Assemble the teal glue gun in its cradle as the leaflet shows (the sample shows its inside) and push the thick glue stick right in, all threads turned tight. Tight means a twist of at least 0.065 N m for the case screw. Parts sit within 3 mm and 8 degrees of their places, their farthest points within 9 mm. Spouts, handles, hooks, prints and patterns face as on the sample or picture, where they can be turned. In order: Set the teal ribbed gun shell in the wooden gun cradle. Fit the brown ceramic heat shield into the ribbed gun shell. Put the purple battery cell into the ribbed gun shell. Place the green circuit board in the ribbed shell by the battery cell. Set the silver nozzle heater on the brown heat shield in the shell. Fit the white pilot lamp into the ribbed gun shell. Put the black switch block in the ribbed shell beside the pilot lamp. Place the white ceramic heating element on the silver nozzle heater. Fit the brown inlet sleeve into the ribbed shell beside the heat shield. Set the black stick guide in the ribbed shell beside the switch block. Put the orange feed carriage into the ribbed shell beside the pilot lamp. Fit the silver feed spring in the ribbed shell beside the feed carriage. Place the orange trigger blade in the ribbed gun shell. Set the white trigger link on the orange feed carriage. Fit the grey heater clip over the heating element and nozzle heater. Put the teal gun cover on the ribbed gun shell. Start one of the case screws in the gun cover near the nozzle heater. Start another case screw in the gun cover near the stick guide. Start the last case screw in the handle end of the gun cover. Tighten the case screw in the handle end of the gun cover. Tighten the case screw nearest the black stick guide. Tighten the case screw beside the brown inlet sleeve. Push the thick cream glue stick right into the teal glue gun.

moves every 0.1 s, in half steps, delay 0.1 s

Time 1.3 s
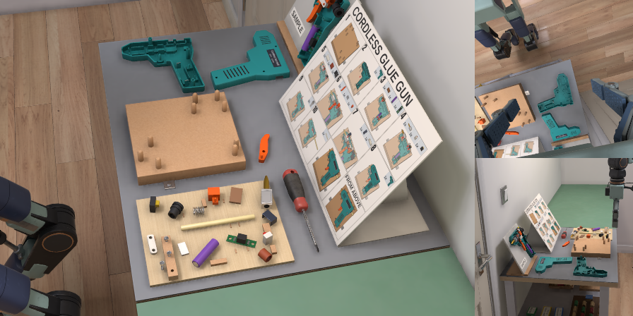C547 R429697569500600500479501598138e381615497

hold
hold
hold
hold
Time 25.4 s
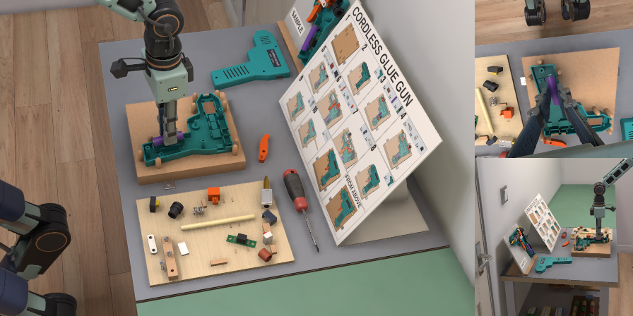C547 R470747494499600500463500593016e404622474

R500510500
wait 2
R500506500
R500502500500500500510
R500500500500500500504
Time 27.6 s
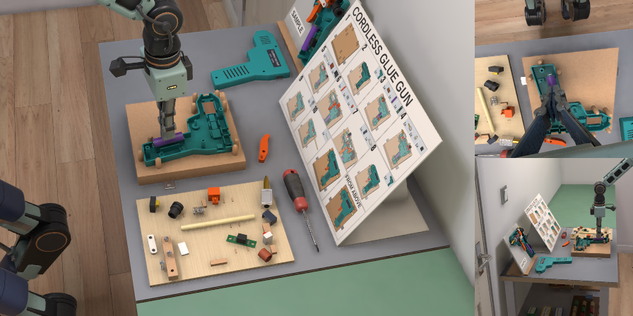C547 R470745494500600500463500593000e403622473

R500528500
R500532500
R500534500
R498534500
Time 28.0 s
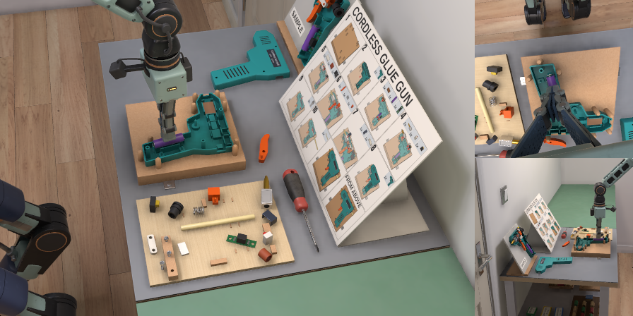C547 R470746494500600500463500593000e405623473

R498536500
hold
R498534500
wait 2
R498536500
R498538500
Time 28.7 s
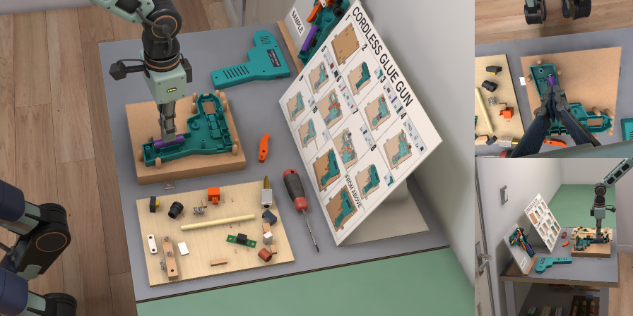C547 R470747494501600500463501593000e405623473

R498540500
R498540500
hold
R498538501
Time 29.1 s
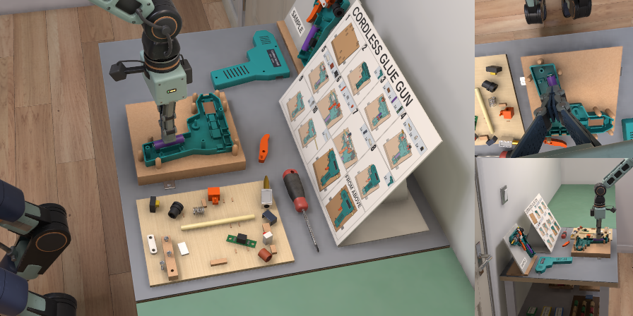C547 R470747494501600500463501593000e405623473

hold
hold
R498522501
R498504501
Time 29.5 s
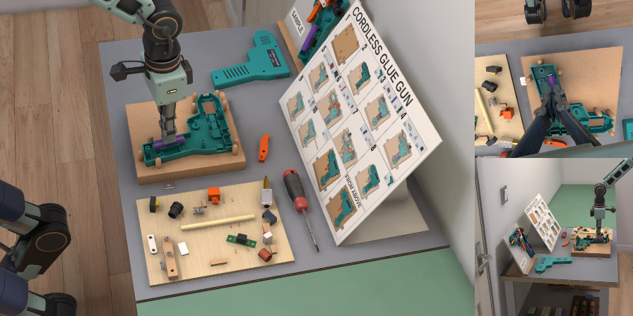C547 R470747494500600500463500593000e405623473

R497482503
R500462498500498500500
R516464477500488502500
R534482453499476504526
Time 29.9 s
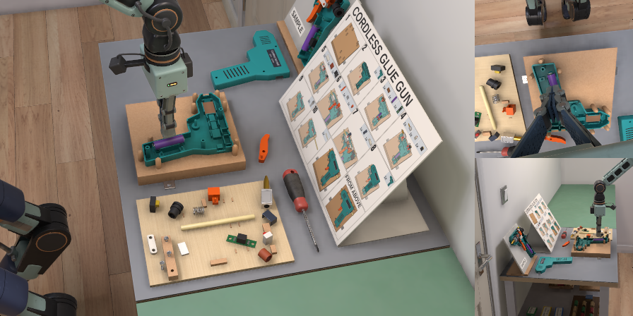C547 R471741492500600500459500591000e402622473

R550492430497466505500
R557490417497460505500
R560490412497456503500
R565494409495454503500e540536452
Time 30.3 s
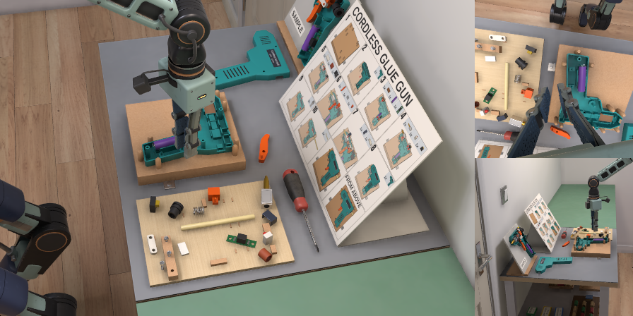C547 R483739475496600497435499576026e410627464

R565500411493454502500
R565508411493454502500
R563512410495454503500
R562516412495456503500
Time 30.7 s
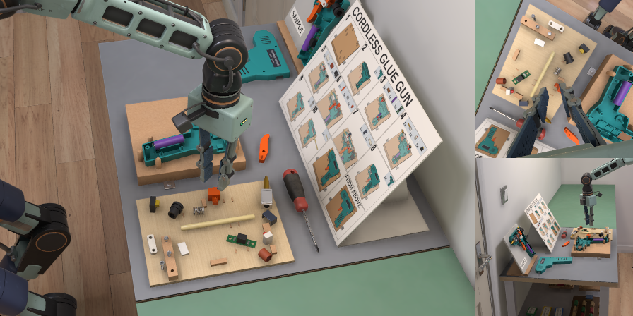C547 R497740455495600492413499548026e420637455

R553528424494462501500
R540540444494472499500
R524540467496482499500
R514534485
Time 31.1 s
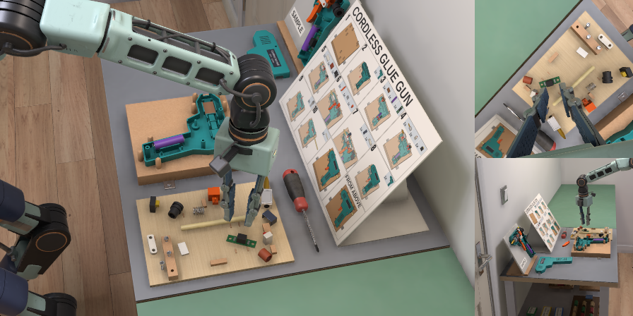C547 R506747442495599489404499528026e427647449

R505520495
hold
hold
hold
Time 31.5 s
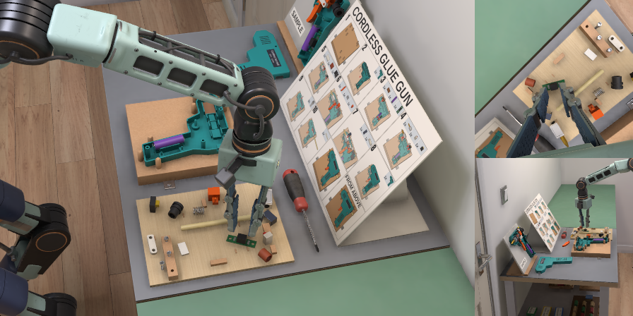C547 R507750441496599488404499527026e428648449

R500514500500498500500
R500528498
R499530498
R499524498
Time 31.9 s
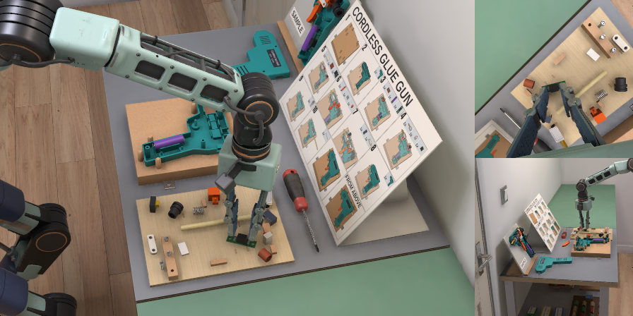C547 R507754441496599488404499527026e429650449

hold
R500504500500500500485
hold
hold
